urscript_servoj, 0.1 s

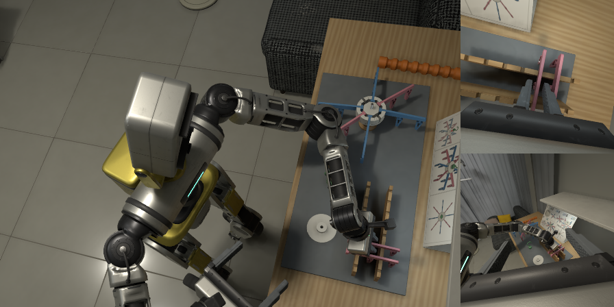R joints 70 49 -18 115 -65 74 -12, 374 -117 512, 23 93 -29, 97 -21 10, 110. L joints 62 28 -69 90 -137 89 70, 548 140 91, 38 11 -92, 27 -96 0, 22. Torso joints 464. Base. Camera 543 -226 1443, -33 28 -90, 85 50 -16
servoj([1.2300, 0.8489, -0.3087, 2.0031, -1.1273, 1.2962, -0.2083]) # right
rq_move(0) # right
servoj([1.0816, 0.4927, -1.2001, 1.5785, -2.3877, 1.5515, 1.2291]) # left
rq_move(204) # left
set_torso([0.464])
set_base([0.000, 0.000, 0.0000])

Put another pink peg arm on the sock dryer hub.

rq_move(255) # left
set_base([0.000, 0.000, -0.0001])
